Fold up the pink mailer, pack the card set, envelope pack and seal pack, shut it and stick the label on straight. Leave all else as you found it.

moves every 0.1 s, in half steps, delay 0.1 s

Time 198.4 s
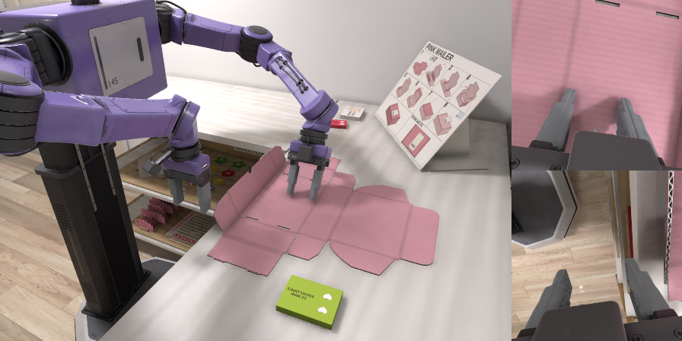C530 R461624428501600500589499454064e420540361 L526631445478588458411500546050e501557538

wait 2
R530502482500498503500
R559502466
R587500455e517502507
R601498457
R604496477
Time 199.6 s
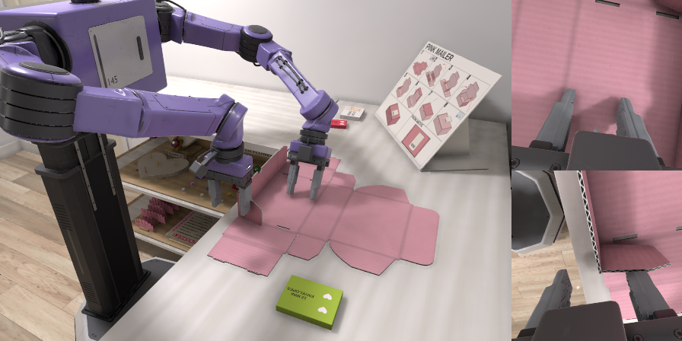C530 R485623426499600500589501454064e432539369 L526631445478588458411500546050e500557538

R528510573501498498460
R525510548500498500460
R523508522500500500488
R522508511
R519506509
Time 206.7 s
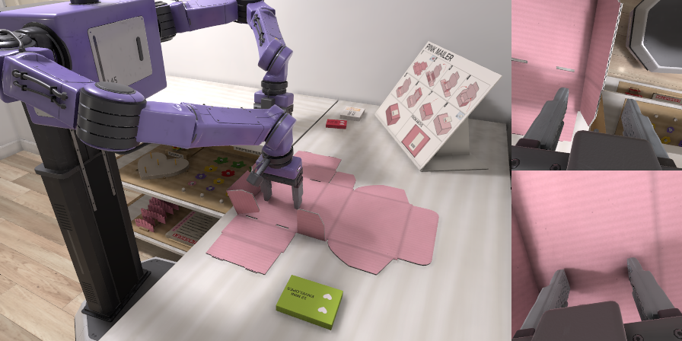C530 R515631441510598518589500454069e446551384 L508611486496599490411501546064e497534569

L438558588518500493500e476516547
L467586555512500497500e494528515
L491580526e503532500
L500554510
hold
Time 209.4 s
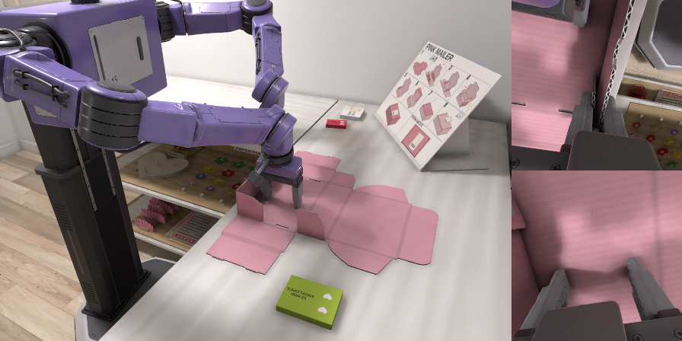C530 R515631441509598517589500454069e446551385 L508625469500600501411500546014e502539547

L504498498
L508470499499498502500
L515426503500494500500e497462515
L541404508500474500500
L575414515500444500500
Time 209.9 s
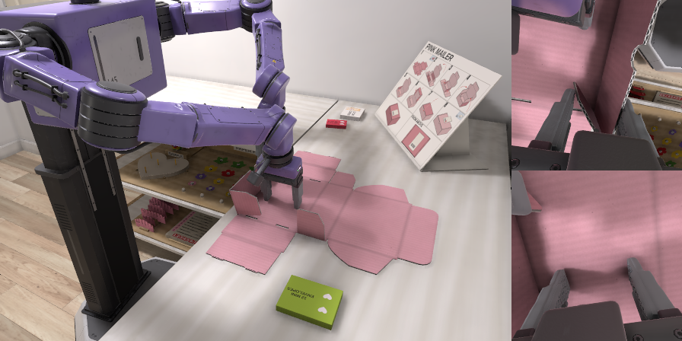C530 R515631441509598518589500454069e446551385 L509621469500600500411500545051e502537547

L611444521502414501500e496470505
L631476524500396503500
L639500523500388503500
L637518519498386503500
L633534511498384503500e503524458
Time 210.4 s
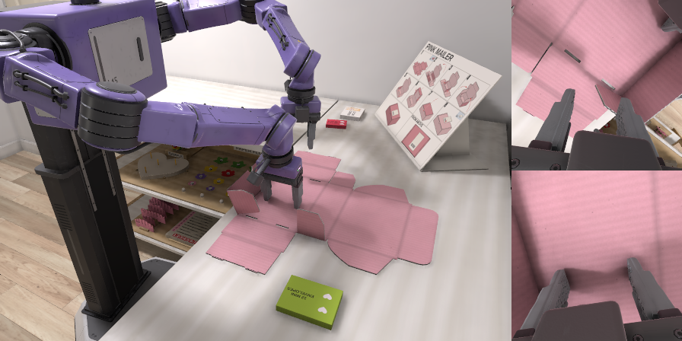C530 R515631441509598518589500454069e446551385 L529610472499600500401499489050e502531548

L630548501496384505500e504540441
L626564493494384505500e504556424
Re499512502 L624576489492386507500e496574408
L603588488494404505500e490586406
L571596488495434504500
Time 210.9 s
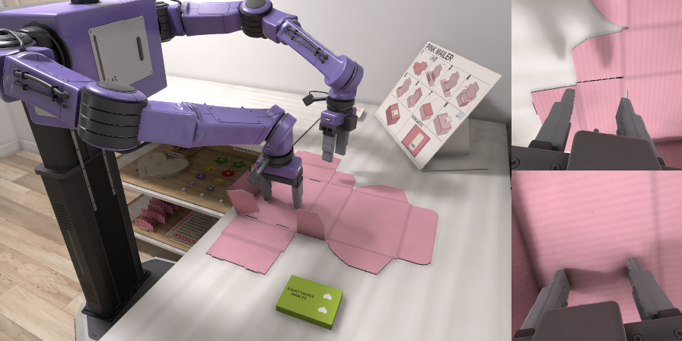C530 R515631441509598518589500454069e446551385 L553620472496600496435494424050e502538536

L537588490497462500500
L515566489
L502540487
L495520479
L492510477
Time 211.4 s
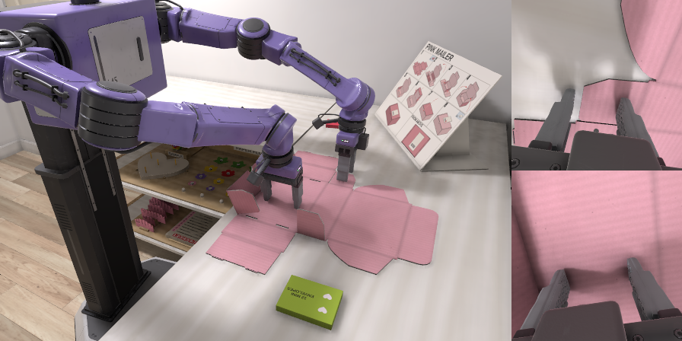C530 R515631441509598518589500454069e446551385 L559632470497600493454492411051e500550524

hold
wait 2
R498526503 L497508490
hold
hold
L497506490
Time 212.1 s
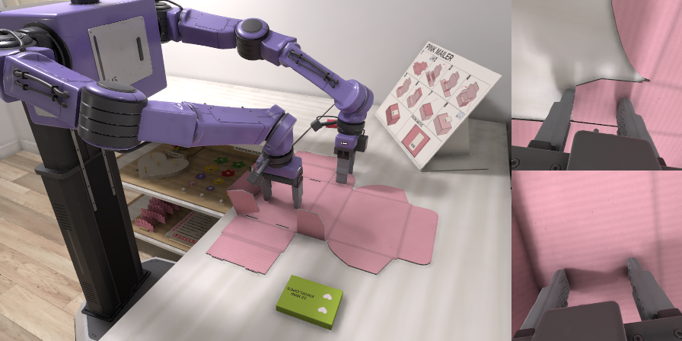C530 R515631441509598517589500454069e446551385 L558632469497600494454494411051e499550522

L496504492
hold
hold
hold
L498502493
L498496493
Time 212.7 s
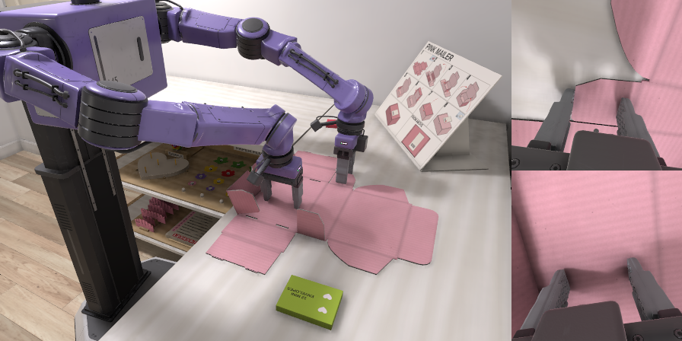C530 R515631441509598517589500454069e446551385 L558632469498600494454494411052e499550523

R498526503 L496486492
L495474489
L493466485
L490458480
L486454472
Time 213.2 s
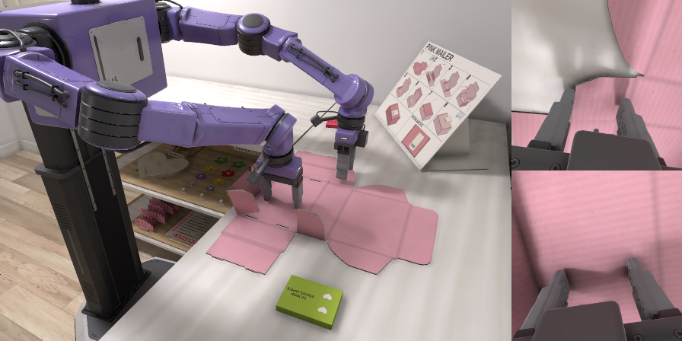C530 R515631441509598517589500454069e446551385 L558628468498600494454494411051e500548524

L478450459
L473452446498504503500
Re499514502 L461464434495516504500e496484482
L451482425493536502500e494496481
L444504424489568502500e494508491
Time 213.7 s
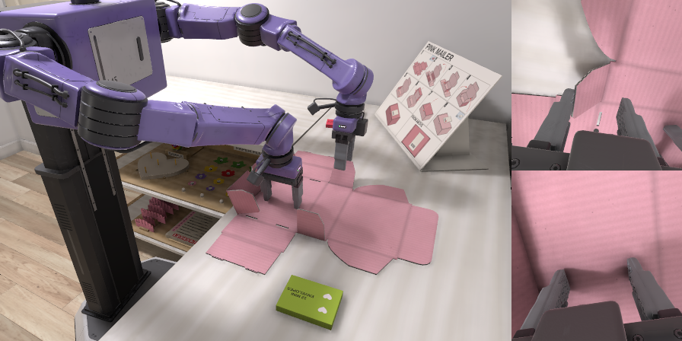C530 R515631441509598517589500454069e446551385 L554617462498600494452494413052e500541523

L440526429484596501500e498522493
R498526503 L443554439483616500500e497538498
L453578456484622498500e498554496
R498526503 L471592479485612497500
L484582491485598497500
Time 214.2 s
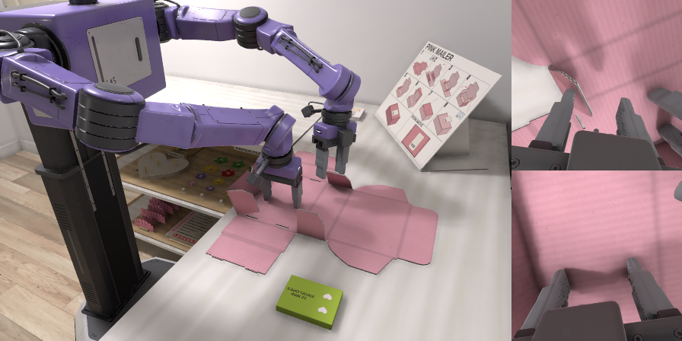C530 R515631441510598518589500454069e446551385 L544621450495599489410491458050e500543521

L492550497486580495500
L497536500491564496540
L503522502495544496540
L506514502497524498532
hold
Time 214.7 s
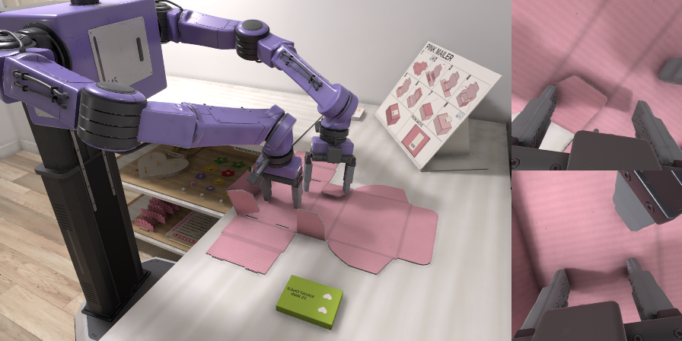C530 R515631441509598518589500454069e446551385 L542630449492599485400492504094e499551521

L506502502500506500500
L516488512505518496500
L528474526511534491500
L549466545519560484500
L559468558524574481500
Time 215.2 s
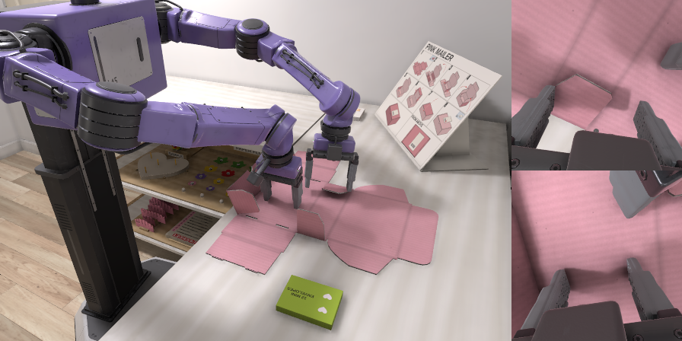C530 R515631441509598518589500454069e446551385 L544628451493599488401495516094e499550521

L547482554522564484500e500492503
L523494537
L507500520
L497498510503506500500
L492488507503502502500
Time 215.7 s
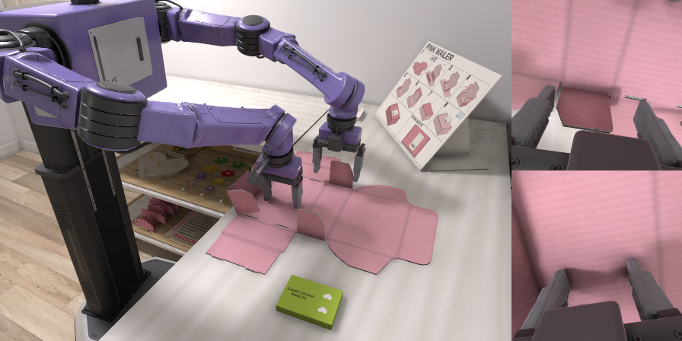C530 R515631441509598518589500454069e446551385 L550624459500600500411500546094e499548522

L489476509504500505500
L478466513506500509500
L467462518506500512500
L455460524507500515500
L446464530507500518500
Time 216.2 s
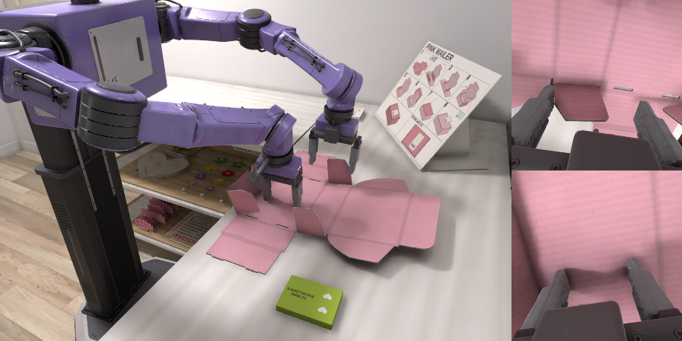C530 R514631442509598518589500455069e446551385 L546618461497600502411496546094e501544525

L438472534510500520500
L433488538512500524500e504488538
L430502538512500524500
L430514538512500524500
L438526534509500521500
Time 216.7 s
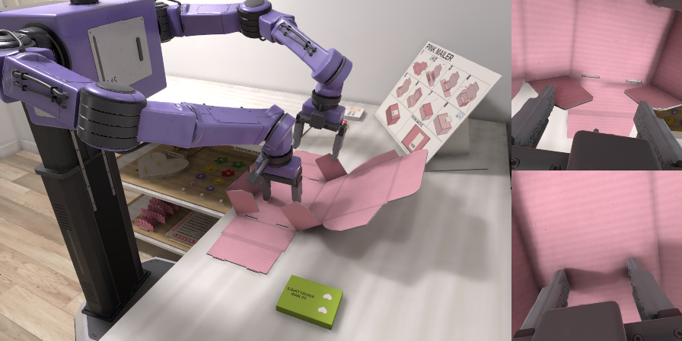C530 R514631442509598518589500455069e446551385 L536611467488599507412486546094e502538533

L448532531507500515500
L462540524499498502500
L475544517493498490500
L494542508490498483500e501514543
R500526500 L508538499490500483500e499514532
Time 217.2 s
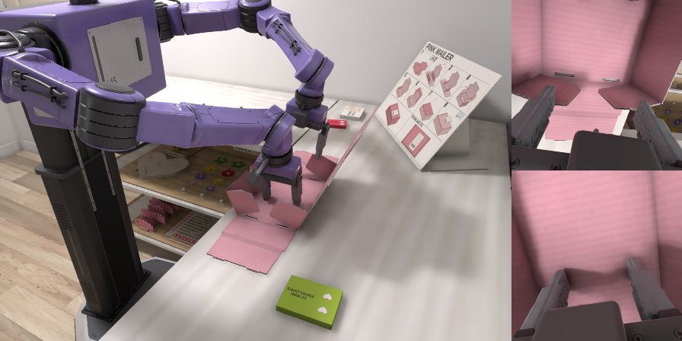C530 R514631442510598518589500455069e446551385 L527613471490599506412489546093e502536541

L519532494492500487500
L522530494493500492475
L516534495497500498500
L512540497500500503460
L507538500501500506478
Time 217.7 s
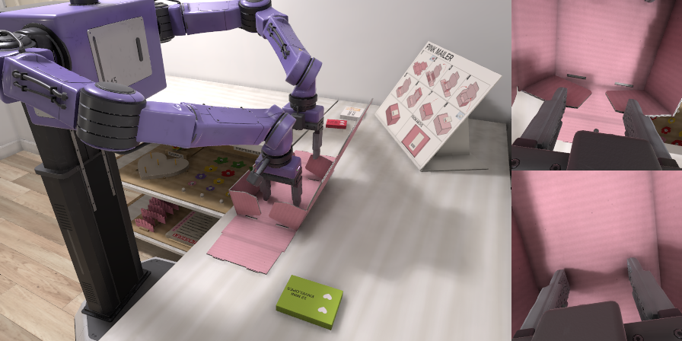C530 R514631442509598518589500455069e446551385 L529615470502600500411502546055e502537546

L504536501501500506481
L504536501
L506532499
L504532501
hold
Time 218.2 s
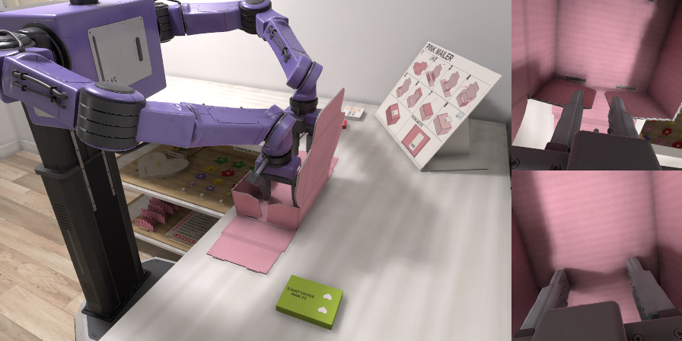C530 R514631442510598518589500455069e446551385 L529617470502600499411502546032e502538546

hold
L506532499498500499497
R502526501 L506532499496500492493
L507532500491500486500
L508526499489500482497
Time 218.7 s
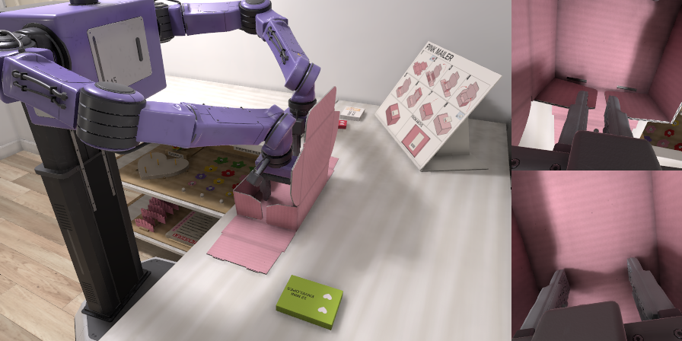C530 R514631442510598518589500455069e446551385 L530618470505600499411505546023e502538546

L508526499489500482500
Re499508502 L507522498489500482500e498510523
hold
hold
hold
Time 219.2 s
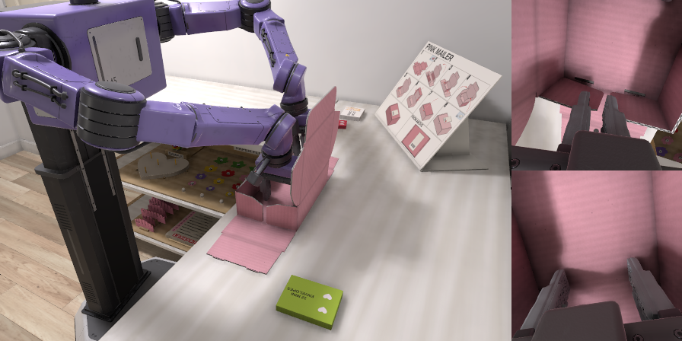C530 R514631442509598518589500455069e446551385 L530618470518598492413520545018e502538551

hold
L506520499500500503500
hold
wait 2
R498478503502502501476
R493432502499504504500
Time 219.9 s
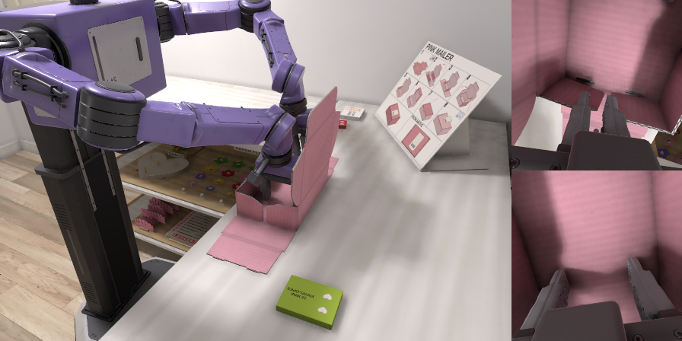C530 R514631442509598518589500455069e446551385 L530618470519598491413521545018e502538552

R484392488487522511500e499420487
R472368470474548518500e501396496 L504520501
R458390452472578524500 L503520500
R453418443476600522500
R453450439485616517500e474418481
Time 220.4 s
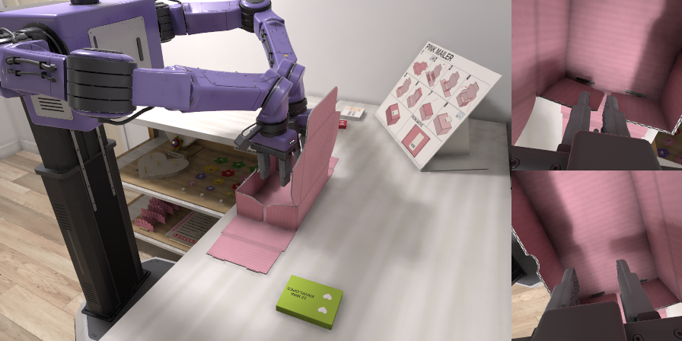C530 R509613438504600506576501435045e446538383 L530618470519598491413521545018e502538552

R456472438492622511500e467438474
R462488440497626508500e464452471
R474500444499626504500e467464474 L504520501
R492520447500626503500e479474485
R508544449499620502500e494492495
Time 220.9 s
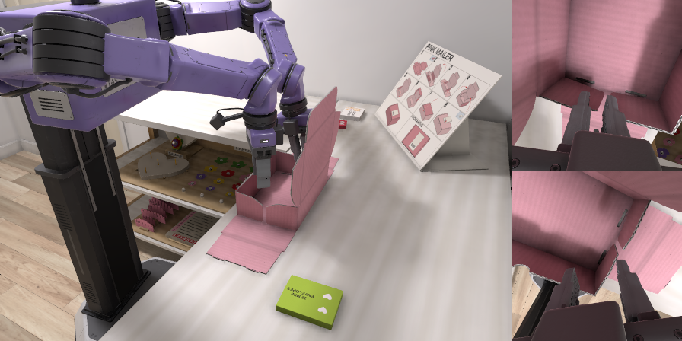C530 R501608428500600501507501400045e440526379 L530618470519598491413521545018e502538552

R516584457500596500500e511520505
R520614470500564500500e522548511
R515622483
R511608491500514500500
R508576496
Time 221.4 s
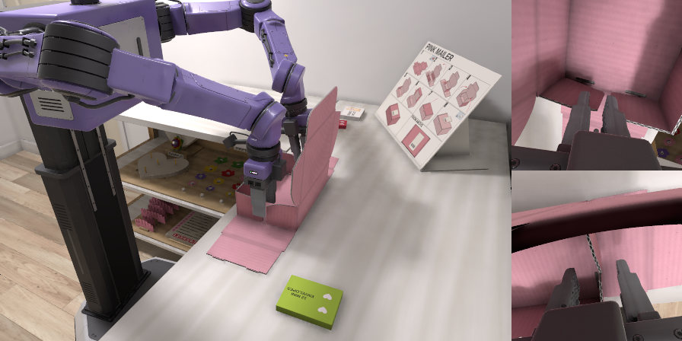C530 R503624421500600501456501410045e441529379 L530618470519598491413521545018e502538552

R504548498500502500460
R504526498500500500460
R503514500500500500460
R503508500500498500485
hold
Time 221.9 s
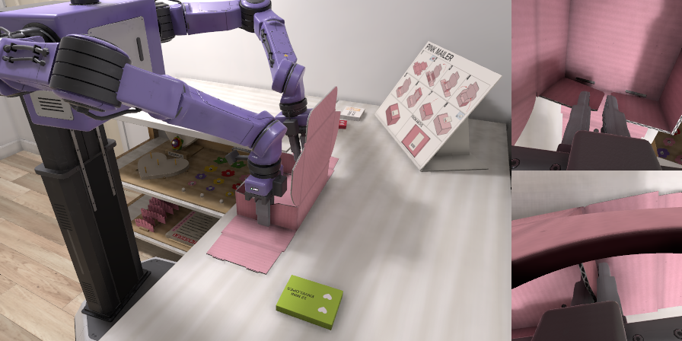C530 R503631421500600501455501411007e444534381 L530618470519598491413521545018e502538552

hold
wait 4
R504506498 L497488528508488523500
L494460555515470541500
L498452588514442542500
R501506498 L509454603506416532500e485466561
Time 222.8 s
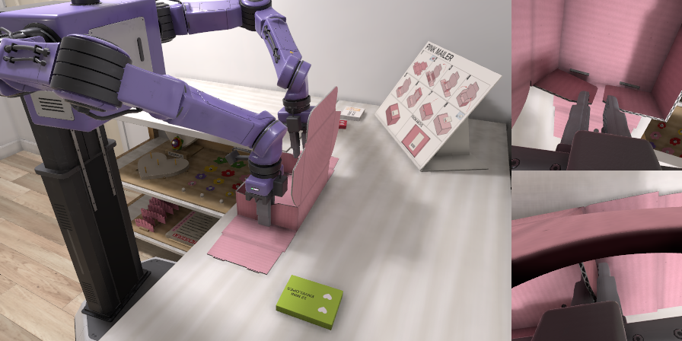C530 R504631421501600500456501410007e443534381 L530616474509600497408510539019e502537552

L517472612499398522500e479476579
L525488612495390521487e475492588
L534498602486392529500e474504583
R498506499503500500500 L542502588477398542500e476522574
R498506499510500497500 L550504574465404554500
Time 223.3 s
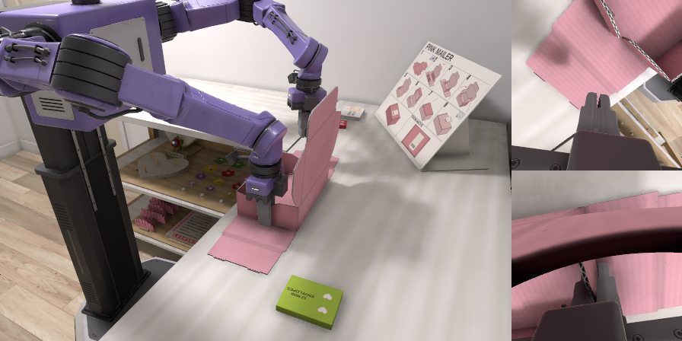C530 R504631421501600500456501410007e443534381 L533611494493600494403492476003e498532566

R498506499515500493500 L556504563457410558500
R498506499521500491500 L559504558454412560500
R498506499523500489500e463526458 L560506554452416559500
R498506499525500489500 L554530545453426557500e489562515
R498504499523500489500e463524463 L541556525456440550500
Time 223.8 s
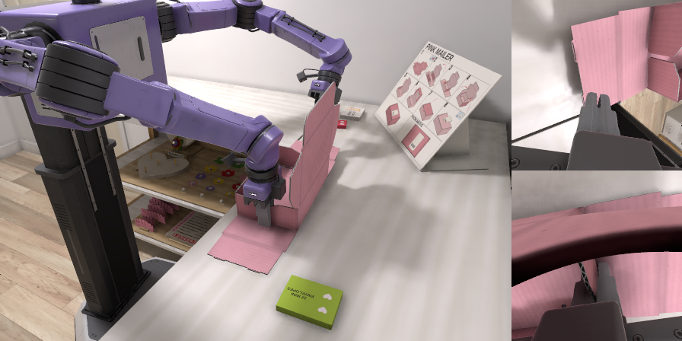C530 R504631421505599509456510411007e440535376 L542612505472588461437453438003e494539575

R498504499519500491500 L514580488463460537500
L486586448471478523500
L463580416
R498504499500500500500 L452564403
R500504500491500506500 L459538418
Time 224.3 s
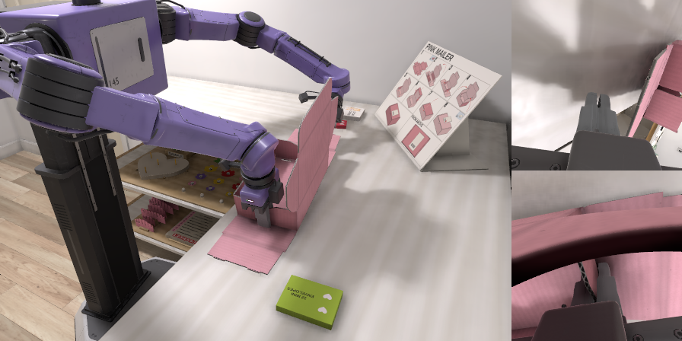C530 R504631420510598519456521413007e435538372 L544626501467567434470426440003e495552572

R500506500480500510500 L470512443
R500508500472500514500 L481482461497500500500
R502510501471500516500 L485462469496500502500
R500512503476500512500 L485444467495500504500
R500514500483500510500 L482434460495500504516
